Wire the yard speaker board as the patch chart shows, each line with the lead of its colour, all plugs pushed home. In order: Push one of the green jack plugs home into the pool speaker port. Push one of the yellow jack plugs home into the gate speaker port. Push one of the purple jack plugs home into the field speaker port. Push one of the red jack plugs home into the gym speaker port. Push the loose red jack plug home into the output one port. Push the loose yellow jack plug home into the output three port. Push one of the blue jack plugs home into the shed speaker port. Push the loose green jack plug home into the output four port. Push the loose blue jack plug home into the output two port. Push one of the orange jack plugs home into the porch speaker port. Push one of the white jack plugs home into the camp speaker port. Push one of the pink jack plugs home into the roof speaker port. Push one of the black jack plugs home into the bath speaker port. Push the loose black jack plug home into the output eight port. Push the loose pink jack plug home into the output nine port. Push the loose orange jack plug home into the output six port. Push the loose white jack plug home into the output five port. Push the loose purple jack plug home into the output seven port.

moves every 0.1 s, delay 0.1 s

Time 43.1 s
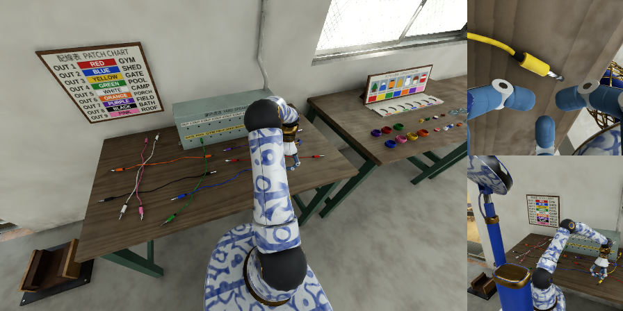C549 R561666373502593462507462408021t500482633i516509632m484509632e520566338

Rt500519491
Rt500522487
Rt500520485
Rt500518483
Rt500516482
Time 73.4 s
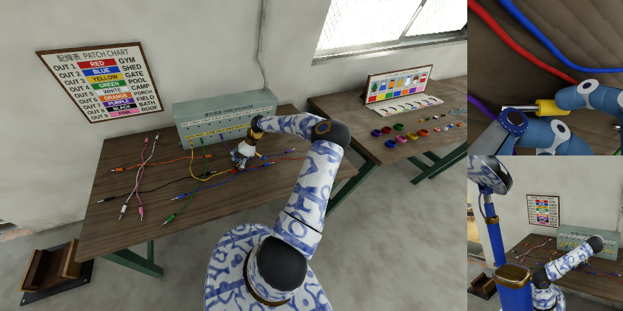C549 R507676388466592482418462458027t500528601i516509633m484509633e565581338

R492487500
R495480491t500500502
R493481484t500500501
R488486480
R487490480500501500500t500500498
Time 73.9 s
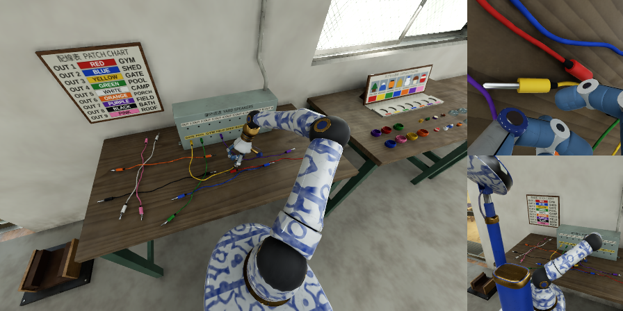C549 R502669385466593483418462458027t500528603i516509633m484509633e564574335

R489492483
R494496490
hold
R500500500500500500500
Rt500500501
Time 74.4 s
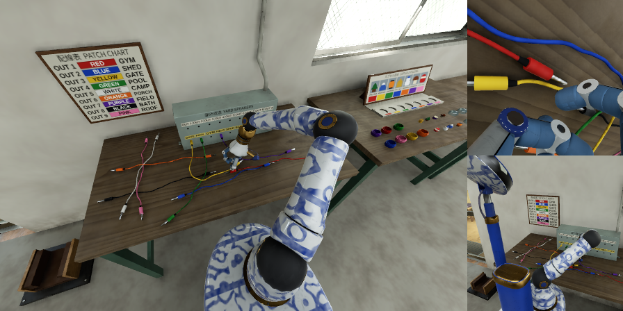C549 R498666379466593483417462459027t500528600i516509633m484509633e564570333

R501501500
R509506499500502500500t500500502
R516511498500505500500
R518515498500505500500
R515518499500504500500t500500498
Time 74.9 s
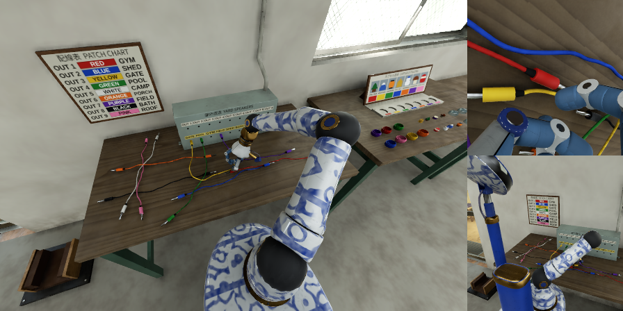C549 R502669379466593485415463462027t500528603i516509633m484509633e567571332

R510518499
R504514500
R501508500
hold
Rt500500501
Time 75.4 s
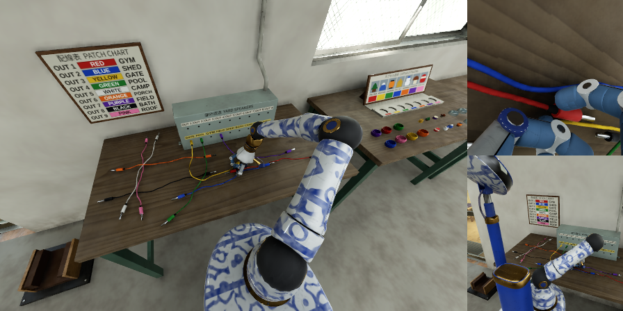C549 R506677378465593486414462465027t500528600i516509633m485510633e568574332

hold
Rt500500502i493496502m506496502
Ri492496502m507495502
Ri489494496m507495502
Rt500500498i488493492m511493493
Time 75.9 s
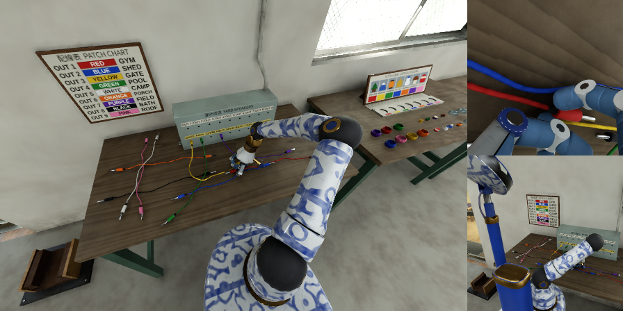C549 R506676378465593486414463465023t500528602i514508635m488507634e568573333

R499502501i488492491m513493490
Ri488492489m513493489
Ri487494489m514495488
Rm515498488
Rt500500501i487496490m516500488
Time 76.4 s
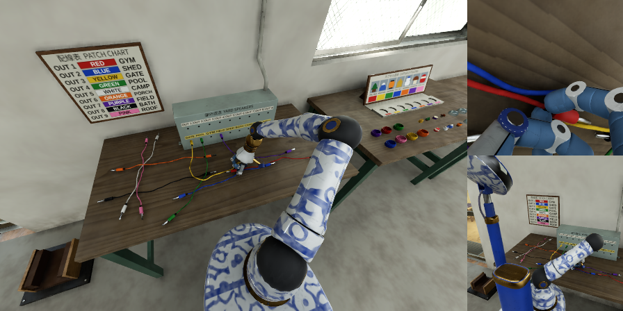C549 R506676378465593486414463465014t500528600i510502631m493500630e568574333

Rm517502488
Rt500500502
hold
hold
R500492500
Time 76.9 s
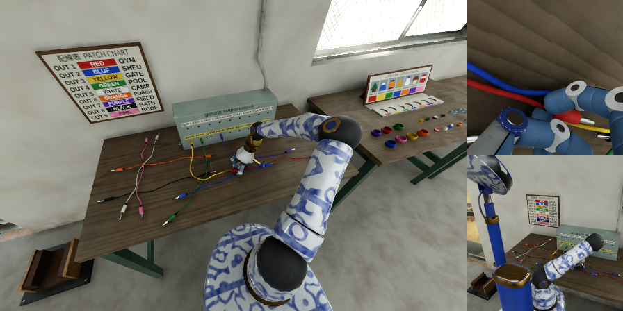C549 R506676378465593486414463465014t500528602i510502630m494501630e568574333

R499484499
R494479497
R489478496
R488481497
R489484497
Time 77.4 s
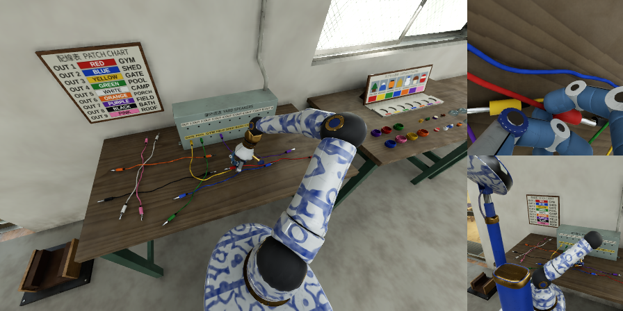C549 R503667377466593486414463465014t500528602i510502630m494501630e566568329

R494491498
R498497499
hold
hold
R496499499500506500500
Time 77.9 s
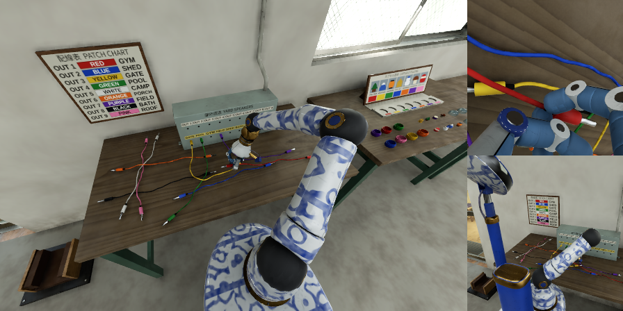C549 R501664377466593486414463465014t500528603i510502630m494501630e565566329

R491499498500512500500
R485498497500518500500
R481497497500523501500
R479497495500525501500
R479497495501525500500
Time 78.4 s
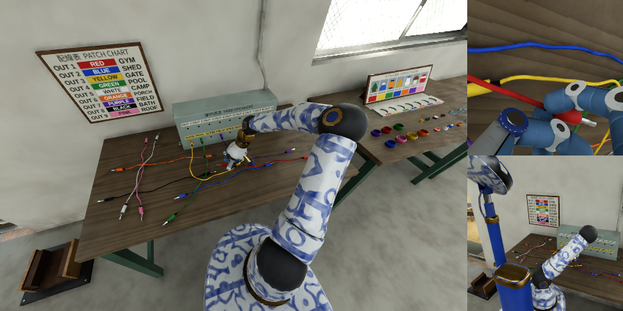C549 R493663376463593497408463493014t500528602i510502630m494501630e559558325

R479496497501525501500
R480496499501526501500
R483496504502525501500
R485495510503524501500
R488495517504523501500
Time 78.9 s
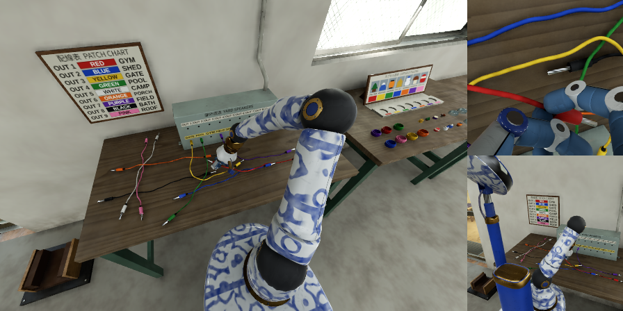C549 R483662376465592516415462536014t500528603i510502630m494501630e542548320

R491496522505523500500
R493498525503524500500
R495500525502525500500
R496504523499526501500
R496507521497527502500
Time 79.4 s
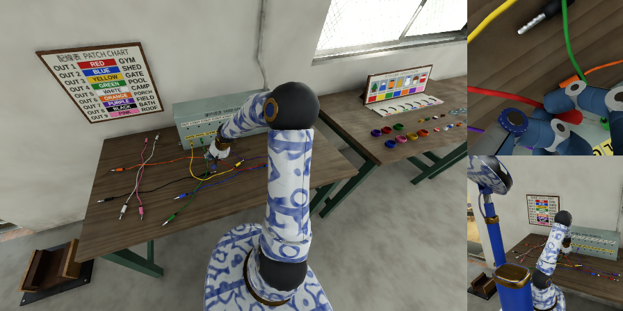C549 R480661389477591534439460568014t500528602i510502630m494501630e522546319

R496510524496524502500
R494510527497519502500
R494507525498512501500
R495503520
R497501511
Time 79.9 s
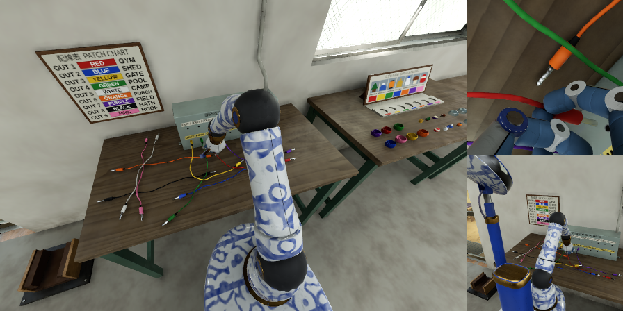C549 R477666402487593534467463587014t500528603i510502630m494501630e512554326

R499501504501500500500
hold
hold
R500497504497500499500
R500494508494500497500
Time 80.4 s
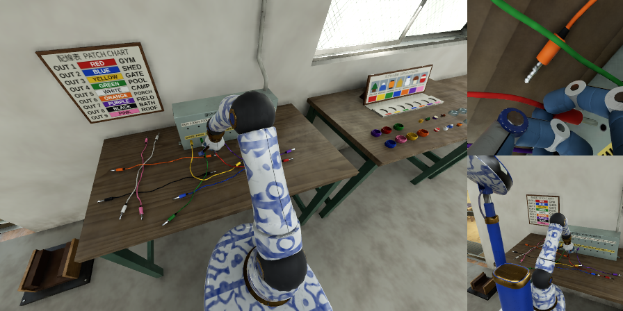C549 R476666405487593534467463587014t500528602i510502630m494501630e511555327

R499494509493499497500
R499495508494499498500
R501499509496500499500
R501503509
R500503508
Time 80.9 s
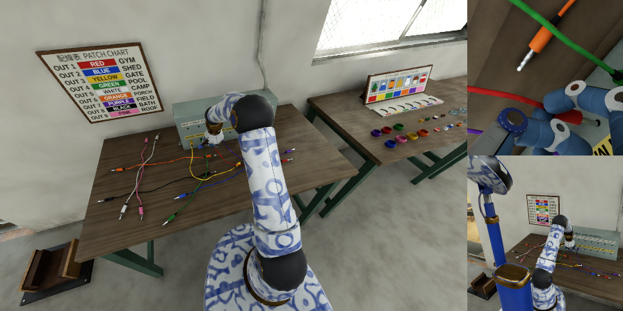C549 R476664409490596525465473590014t500528603i510502630m494501630e512560332

R500502506
R499500505
R498499505
R498498503
hold
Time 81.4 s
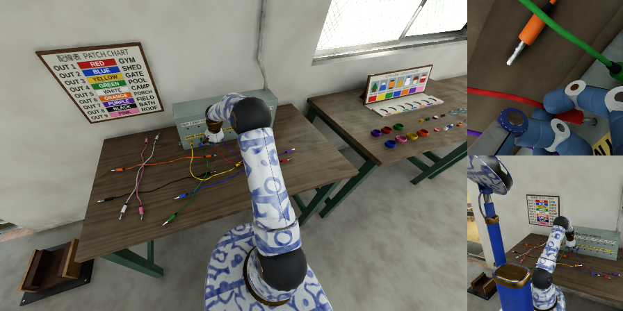C549 R476665412490596525465473590014t500528602i510502630m494501630e511562333

hold
hold
R499500504504500501500
R497500509508500503500
R496500511510501504500
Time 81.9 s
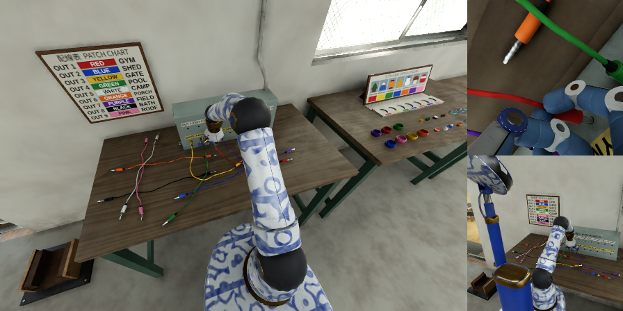C549 R475665414489595529466469589014t500528603i511501630m494500630e511561333

R496500512510501504500
R495500513510500503500
R495500515510500504500t500500498
R495500514510501504500t500500499
R495500513509501503500m510504496
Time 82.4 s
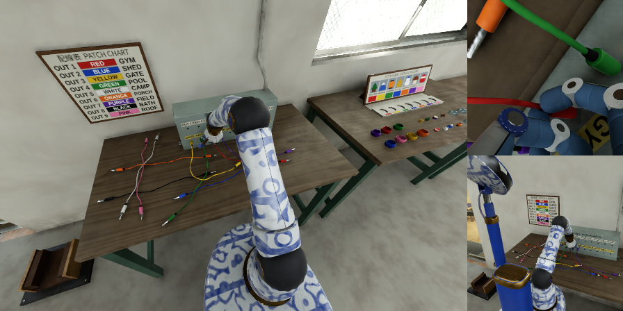C549 R473665420483588545470452582016t500528601i511496627m495495627e509560332

R495500512506501502500t500500501i491502497m510505496
hold
hold
hold
R499501503t500489513i496510508m498509508
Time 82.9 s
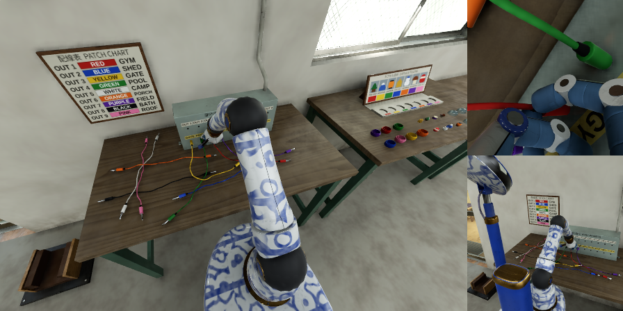C549 R473665422482584551472446579020t500528602i511491624m495490624e508560332

R500501499t500462530i502516511m490516511
R501501497t500458528i508520511m484520511
R501500497i510521508m486519506
R501495497t500473511i508521505m495512501
R504486494499501499500t500474510i502512501m501502498
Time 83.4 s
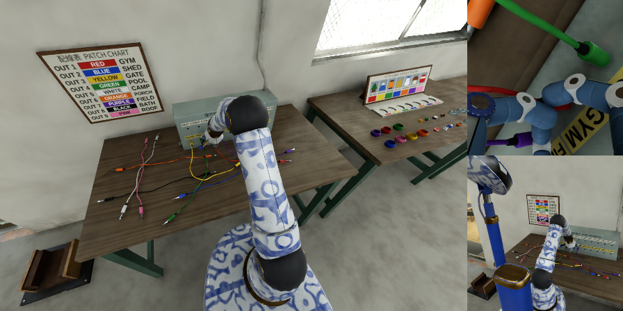C549 R473663419481584552472445579015t500495626i517509635m481509635e509557328

R516479489499507500500t500478508i498499498m504498498
R529477485498515500500t500490504i496494498
R542487483497522500500t500504500i497494498
R551497483496527499500t500510498
R555502483496529500500t500509497
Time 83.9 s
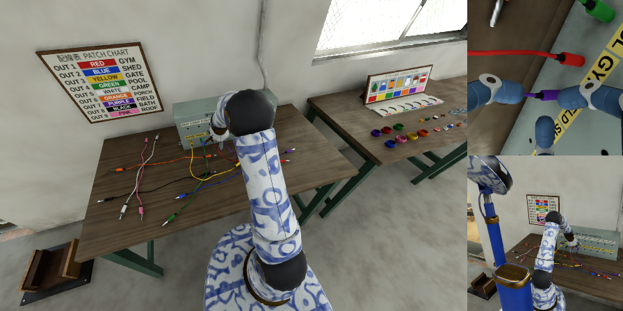C549 R486654413492585552488447584028t500473635i517510634m484509633e508549319

R556502483496530500500e493495489
R556502484496530500500
R556502484496529500500
R556503483496529501500
R557502483497530501500
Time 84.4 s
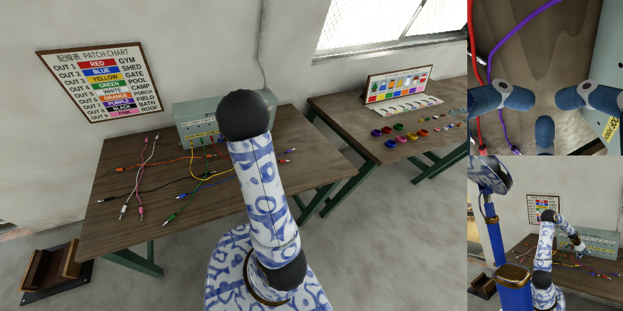C549 R519655403520589542539454580021t500482632i516509633m484509633e506547314

R557502484497530501500
R556502484497530502500
R557503484497529502500
R556504484497528502500
R551509486498526502500
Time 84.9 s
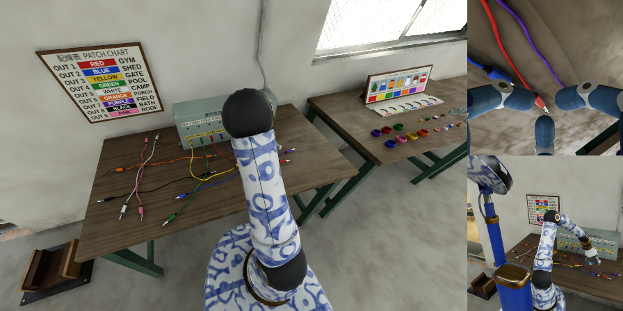C549 R551657393534592521578460548021t500482632i516509633m484509633e510549319

R542516488499522502500
R526519493500514501500
R511520496500506500500
R502513499
R500504500500500500500
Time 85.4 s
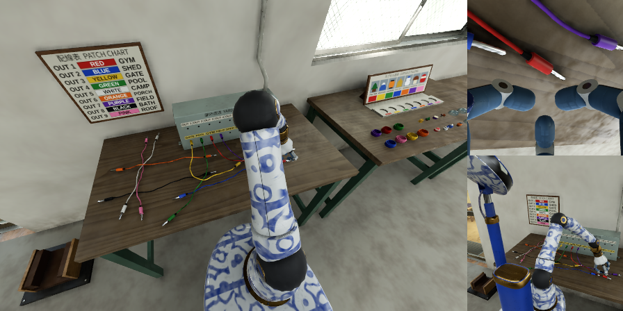C549 R566665389536593510589462525021t500482632i516509633m484509633e513555327

hold
hold
Rt500508503
Rt500512504
Rt500517496
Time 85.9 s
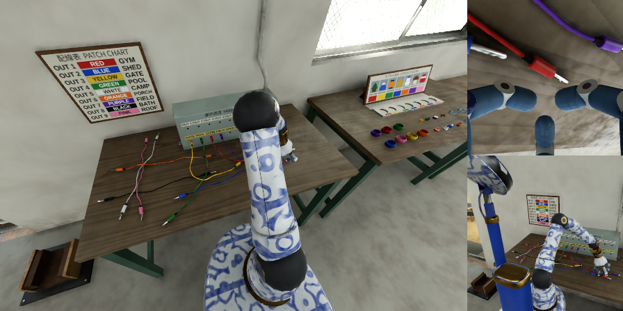C549 R566666389536593510589462525017t500488635i516509633m484509633e513555327

Rt500521487
Rt500521486
Rt500519484
Rt500517482
Rt500515481
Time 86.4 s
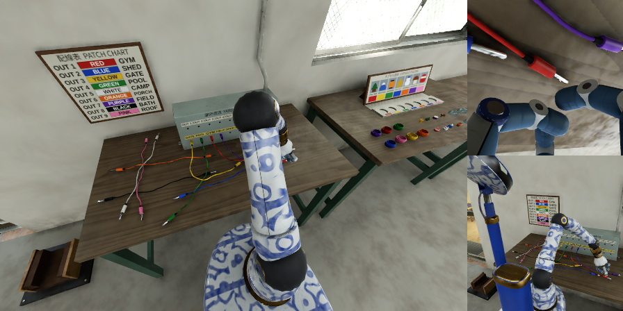C549 R566666389536593510589462525020t500517615i516509633m484509633e513555327

Rt500511486
hold
Rt500502497
hold
R499501501
R492506504500503501500t500500501
